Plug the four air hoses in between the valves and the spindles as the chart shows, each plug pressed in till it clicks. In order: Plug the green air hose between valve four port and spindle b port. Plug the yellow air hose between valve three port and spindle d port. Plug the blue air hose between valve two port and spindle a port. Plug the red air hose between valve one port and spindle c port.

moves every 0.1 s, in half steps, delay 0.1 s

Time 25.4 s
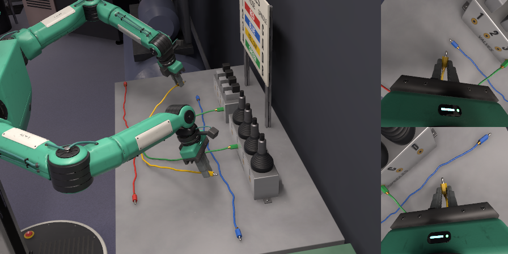C534 R497739528533594491473500404015e412677468 L470737675526594522563500423015e381661715

R543502506500470500500 L561500446499538497500
R542510508501470498500 L561510446500538500500
R540516507501470498500 L559518446500536500500
R538522506500470500500 L554522448499534497500
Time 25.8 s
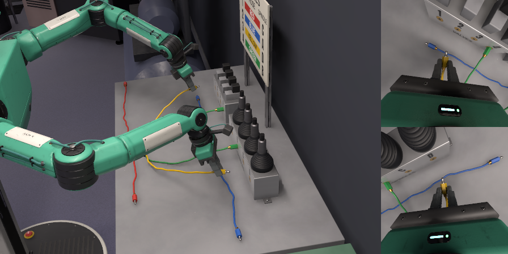C534 R506739529534594498494500400015e414679472 L483737664531594514540500408015e389664706

R535522503500474500500 L547522456499532497500e538530450
R526518506501480498500 L536518467501526498500
R516510502501486498500 L526512478501516498500
R506504502 L511506489498508499500
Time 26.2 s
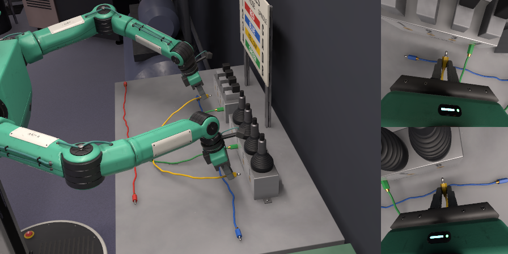C534 R514744530534594505513500401015e417682476 L494742654534594506518500402015e396669697

hold
L497496501
hold
hold
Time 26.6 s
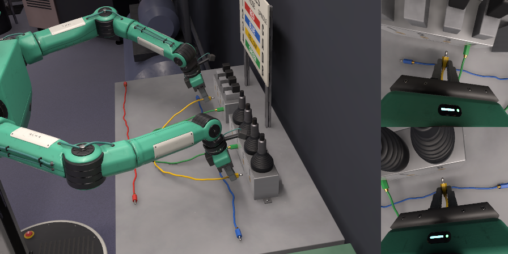C534 R515745530534594506516501401015e417683477 L495743652534594504515499401015e397671696

hold
R500506500 L501508503
R504514501 L503516503502500501500
R507520503 L507522503
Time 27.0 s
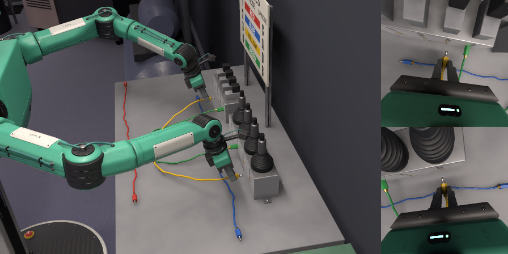C534 R515746530534594506516501401015e417683477 L496744653534594505515499401015e397671695

R512520502498500499500 L511520504503500499500
R512516502 L513516505
R511508504 L514508503
R511502504500500500500 L512502502
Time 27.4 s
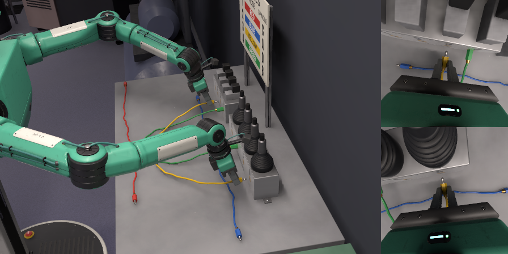C534 R518750531534594505516500401015e419685480 L499748653534594506515501401015e399674693

R512498502 L514498503
R514496503 L514498503
R514496503 L514498503
L507498503
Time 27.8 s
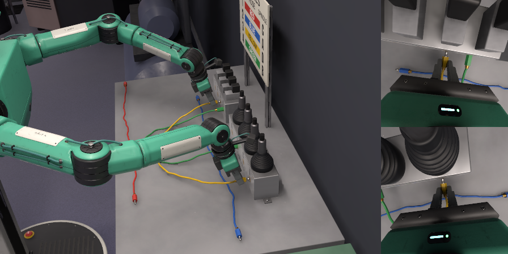C534 R521750531534594505516500401015e420686484 L502749654534594506515501401015e400676690

hold
hold
R510500502 L510498502
R520500503 L518498503
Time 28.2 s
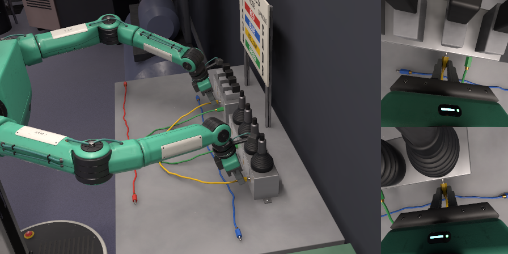C534 R522750531534594505516500401015e421686485 L503749654534594506515501401015e401677689

R522500504 L523498502
R522500504 L523498502
hold
R514500503 L515498501
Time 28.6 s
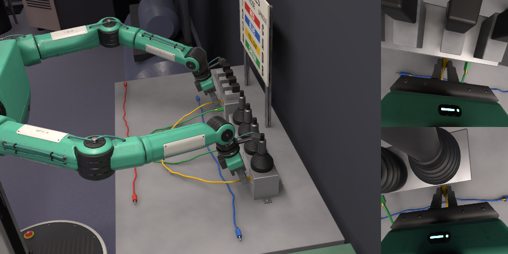C534 R524750531533594505516500401015e422687490 L505748654533594506515501401015e402679685

hold
hold
R506500502 L506498500
R500500500 L500498500
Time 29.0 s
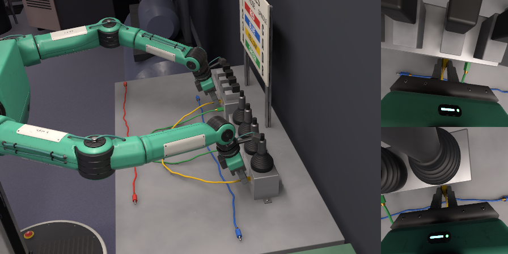C534 R524750531533594505516500401015e423687490 L505748654533594506515501401015e402679685

R496500500 L496498499
R494498500 L494498498e499494502
Le501494496
hold
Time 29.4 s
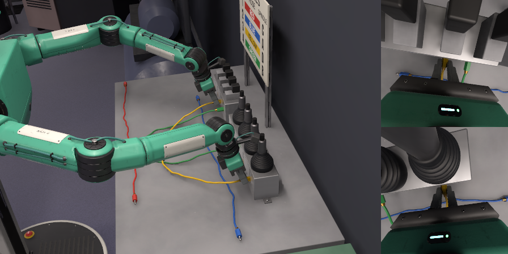C534 R524750532534594505516500401015e422686488 L505749654534594506515501401015e402678687

hold
R496498500
R496498500500500500517 L496498500500500500517
hold
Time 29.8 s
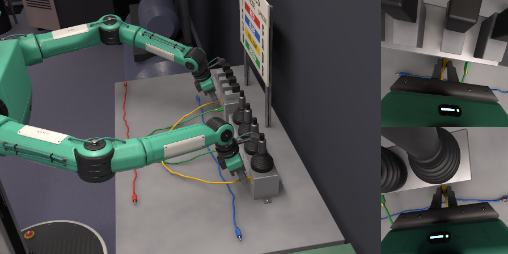C534 R524750532534594505516500401016e422686487 L505749654534594506515501401018e402677687

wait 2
L497498501
hold
R496496500 L496496500
R487482499 L488482498
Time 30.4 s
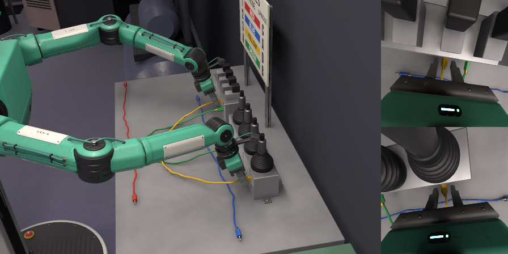C534 R524750531534594505516500401032e422686487 L505749654534594506515501401032e401677687

R480466497 L479466498
R468444490500504500500 L468444499500496500500
R461434485500510500500e487464467 L459434501500490500500
R468444473500522500500e489466472 L462444509500478500500
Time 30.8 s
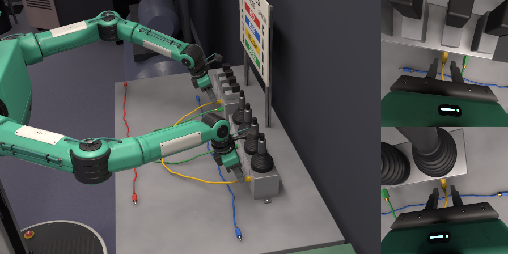C534 R521744531534594505515500401032e420683482 L501743654534594507516501401032e399672691

R479466464500530500500 L471466519500468500500
R491484462499536502500 L481486523499464502500
R497490463499538502500 L486490525500462500500
R497492463500538500500 L487494523500462500500
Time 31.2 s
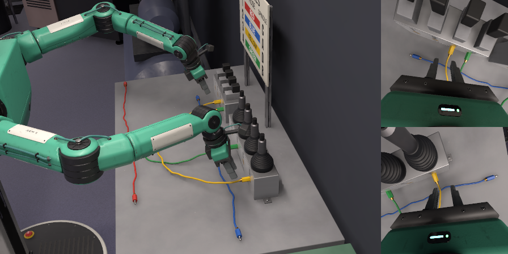C534 R516736524535594498495500400032e417677476 L495735657532594513535501406032e397666695

R496494460498536499500 L486496525500462500500e504496489
R495496462498536499500 L487496523500462500500e505496487
R497498463500538500500 L489498524500462500500e505498487
R498498461500538500500 L489498524500462500500
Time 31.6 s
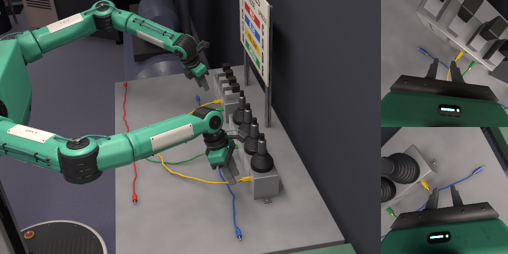C534 R516736516533594489469500405032e416677475 L493734662528594521560501420032e397664694

R497500463500536500500 L489500524500462500500
R497500463498536499500 L489500524500462500500
R497500463498538499500 L487502523500462500500
R497500464499538502500 L486502525502462501500
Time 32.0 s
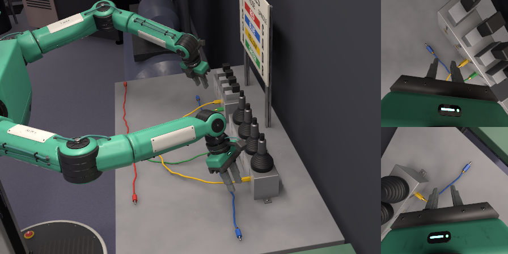C534 R516736508529594481445500417032e416676475 L491734666521594527579500439032e397664693

R497502464500536500500 L487504523502462501500
R497504464500536500500 L489504524501462498500e511506483
R497506463500536500500 L487506523501462498500
R497506464500538500500 L487506523500462500500
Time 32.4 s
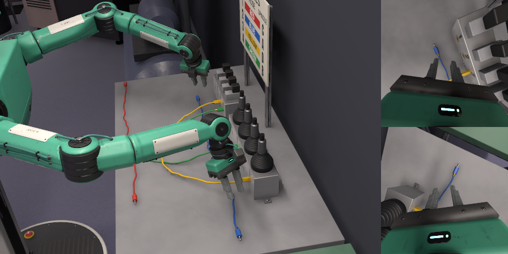C534 R516737500522594474424500435032e417677477 L489735671513594533593500463032e398665691

R497510464498538499500 L487512523500462500500
R497514464498536499500 L488514521500462500500
R496516466500536500500 L488518521500462500500
R495514468500534500500 L488516521500464500500
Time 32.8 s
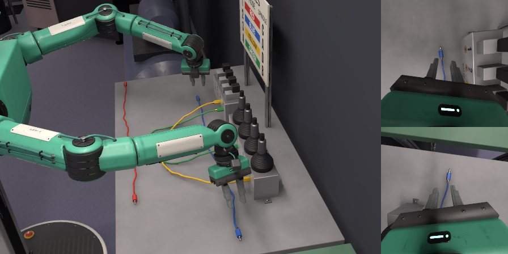C534 R516740492515594469410500457032e419678479 L487738675503594535600500490032e399667690

R496514471500532500500 L488516519500468500500
R496512477498524499500 L490512515500474500500e509512482
R497508486498516499500 L492508510501482498500e508508486
R497500492500508500500
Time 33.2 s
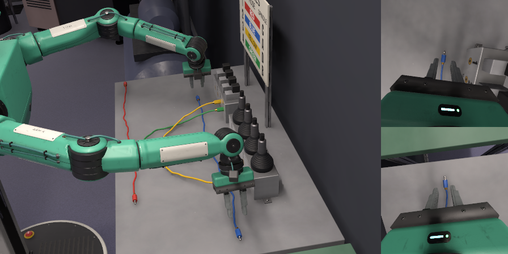C534 R515743486507594467402500479032e420681483 L485742679495594534599500514032e400670688

R497496497500504500500 L495500502500498500500
hold
hold
hold
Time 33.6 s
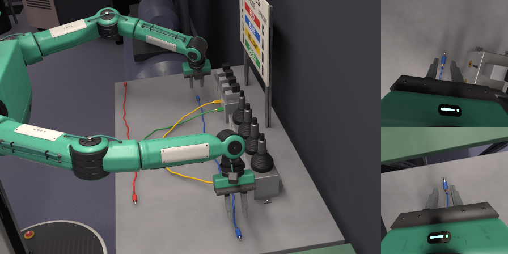C534 R515743484506594466402500483032e421681484 L485742680494594534598500518032e400670688

hold
R495496502
hold
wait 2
R496508500 L498508499
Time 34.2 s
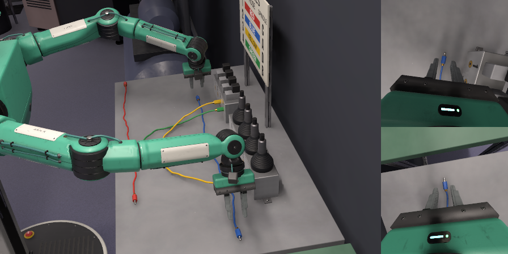C534 R515743485506594466402500483032e420681484 L485742680494594534598500518032e400670688

R496522500 L498522499500502500500
R496540499 L497540501
R499550497 L497548501500504500500
R499552497 L497552501498504499500
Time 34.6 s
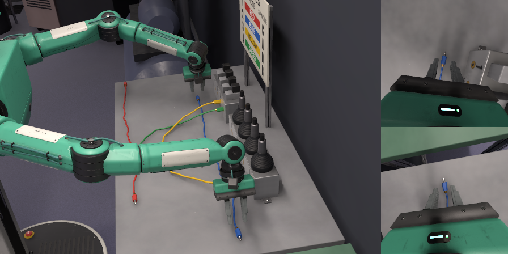C534 R515750484506594466402500483032e421683484 L485748680494594534599500517032e401673688

R498544499 L498546499498504499500
R496536500 L496538500
R496526499 L496526500500502500500
R496514499 L497514501
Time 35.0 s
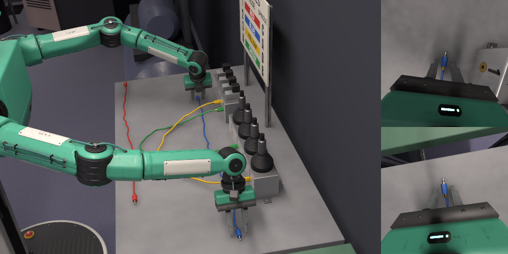C534 R516759484506594466402500482032e421689486 L485757679495594534599500514032e402679687

L497504501
hold
hold
R496506499501500503468 L497504501500500500469
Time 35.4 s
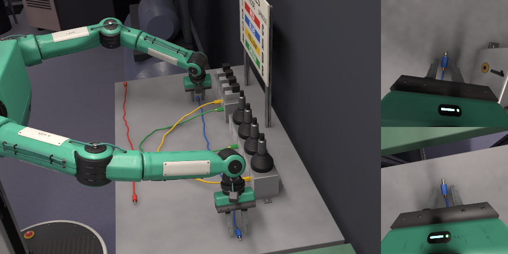C534 R516759484507594466402501482032e421689487 L485758679495594534599500514032e402680687

hold
hold
hold
hold
R492506499
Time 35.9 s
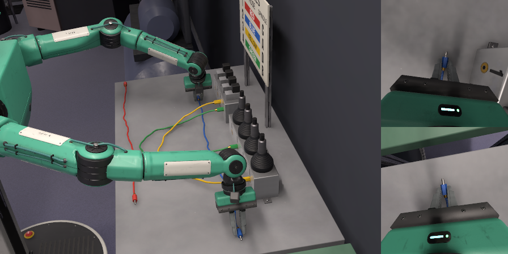C534 R516759484507594467402501482015e421690487 L486758680496594534599499514015e402680687

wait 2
R491490501499500502500 L496488500e505496493
R492474505499498502500 L496472500499502502500
R494446517500494500500 L498444499500508500500
R493430529500488500500 L498430499500512500500
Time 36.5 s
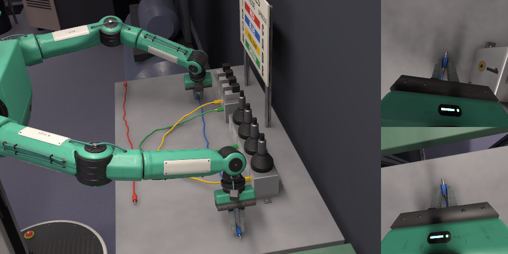C534 R516756484506594466402500481015e421688486 L486755679496594534599500512015e401678687

R490432548500480500500 L501434498500518500500e495464502
R490448558500476500500 L501452496500522500500
R493466553500480500500 L501468496500520500500
R495478541500486500500 L501478496498516499500
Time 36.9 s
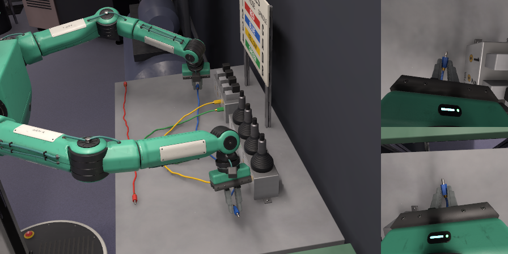C534 R514744494511594467405500468015e420681482 L486743679500594535600500499015e400670690

R496488522500492500500
R496494509
hold
hold
L497498501
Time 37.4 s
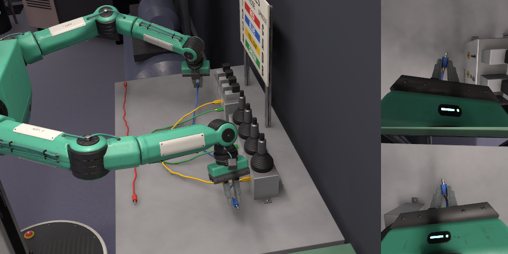C534 R514743498512594468407500463015e420680482 L487741678502594534600500494015e399668691

hold
L497498503
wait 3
R496498516500494500500 L498498499500506500500
R493498534500486500500 L499498497500514500500
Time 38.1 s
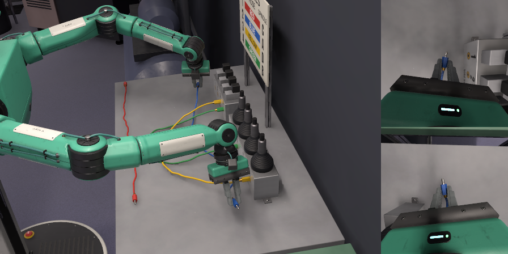C534 R514743498512594468407500463015e420680482 L487741679502594534600500494015e399668691

R492498559500476500500 L502498494500524500500
R490496576503470499500 L502500494500530500500
R487496589503466499500 L503498493500534500500
R485494595500462500500e510492525 L501496492500538500500e495496509
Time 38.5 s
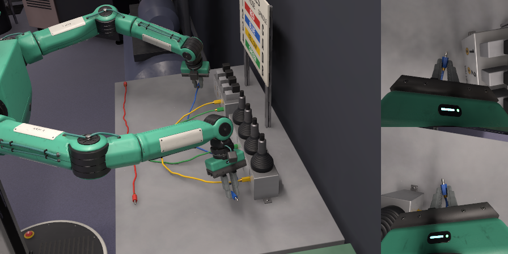C534 R513743509517594470414500449015e420680483 L487741677507594533598500479015e398668693

R484490599500460500500 L500490489498540499500e494490510
R481486600502460501500 L498488489498540499500
R479484599502462501500 L496486488498538499500
R477484598502462501500 L496486488500538500500
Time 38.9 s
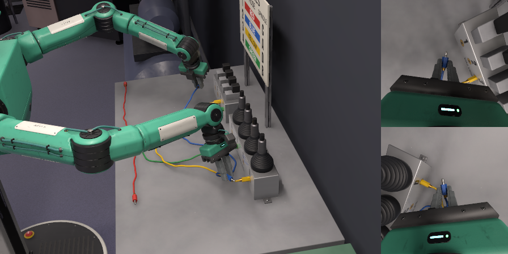C534 R511742529525594476431500428015e422678487 L488740675516594530588500452015e396666697

R475484598502462501500 L495484490500540500500
R475484598503460499500 L494484487500540500500
R477486598501460498500 L494484487500538500500
R481488600500460500500 L497488486498538499500e494498510
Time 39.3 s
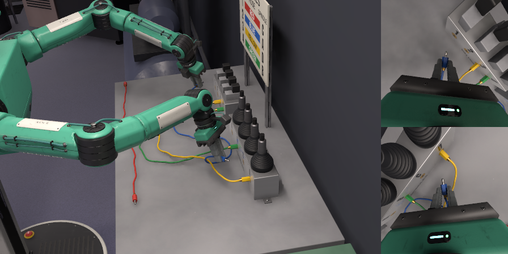C534 R506739549530594485454500411015e424676492 L487738673524594524571500429015e393665701

R485494599502462501500 L501494487497540501500
R487500600502462501500 L504500489500540500500
R492512600501462498500 L511512489500538500500
R498518600501462498500 L515518489500538500500
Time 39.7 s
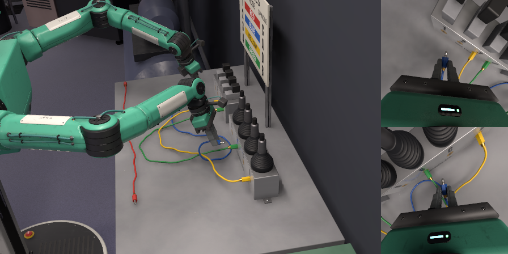C534 R503738570533594494481500402015e426676501 L488736670530594516548500412015e390664704

R502524595502462501500 L519522490500538500500
R505522588502466501500 L516524491500534500500
R502518567503474499500 L514518492498526499500
R499512547501482498500 L508512495499518497500e507514492
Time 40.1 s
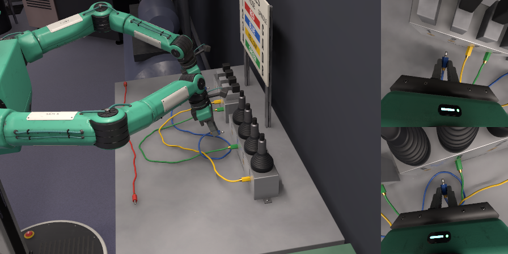C534 R504743590533594503507500400015e428680515 L492741668532594508523501403015e391669704

R498504523501490498500 L503504497501510498500
hold
hold
R499498497
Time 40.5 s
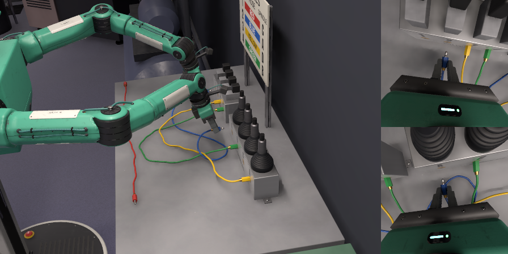C534 R504744597534594506516500401015e429682520 L493743668534594505514500401015e392671704

hold
hold
R499498497 L497496497
hold
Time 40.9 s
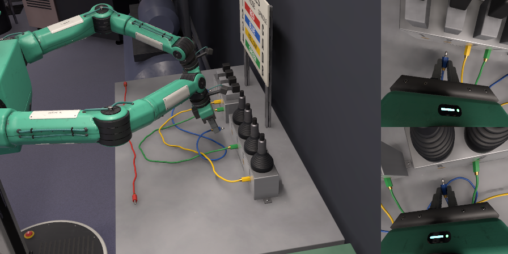C534 R504745597534594506516501401015e429682520 L493743668534594505515500401015e392671704

hold
L499498497
hold
hold
hold
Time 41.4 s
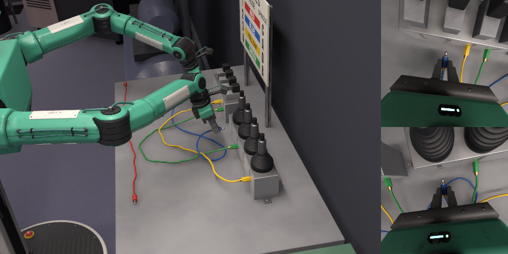C534 R504745597534594506516501401015e429682520 L493743667534594505515500401015e392670704

hold
hold
hold
hold
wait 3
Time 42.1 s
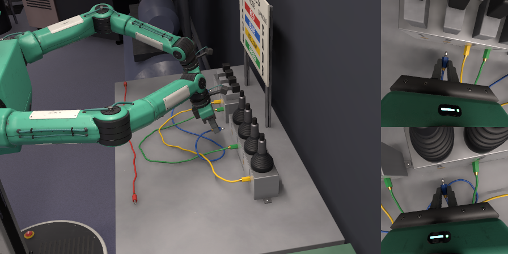C534 R504745597534594506516501401015e429682520 L493743667534594505515500401015e392670704

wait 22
R501506498 L500506500
R506516500 L504514500
R510522502 L508520501
R513520501499502502500 L510520502
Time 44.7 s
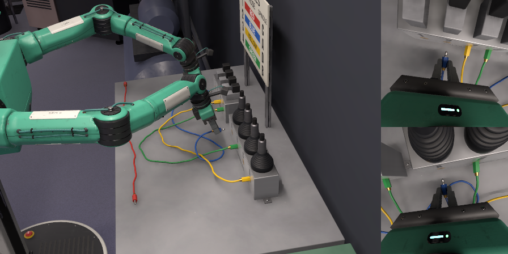C534 R505746597534594506516501401015e429683521 L494745668534594505515500401015e392672703

R515514501 L512516502
R514506503 L513506501
R516502502 L513502501
R516500502 L513500501
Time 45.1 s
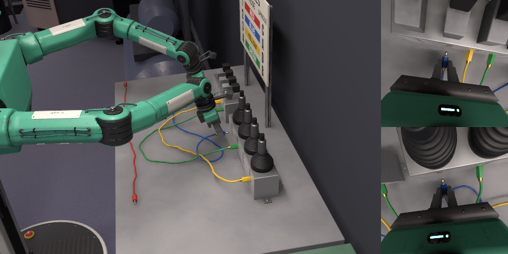C534 R508750598533594505515500401015e429685525 L497748668534594505515500401015e394675701

R515498501 L515498501
R513498501 L515496501
R508498501
hold
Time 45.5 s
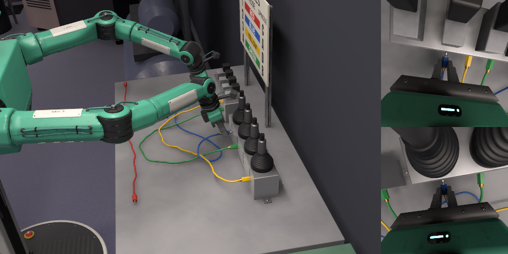C534 R512750598533594505516500401015e428686529 L500748669533594505515500401015e396676698

L501498498
hold
L503498499
R509500499 L509498499
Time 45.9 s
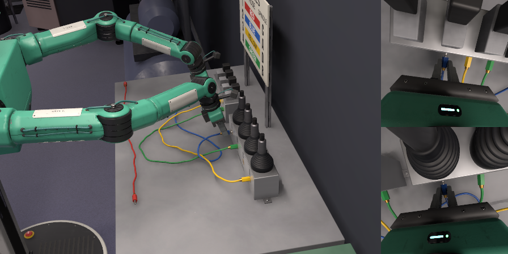C534 R512750598533594505515500401015e428686530 L500748669533594505515500401015e396676698

R519500501 L517498500
R523500502 L521498502
R521500502 L521498502
R519500501 L521498502
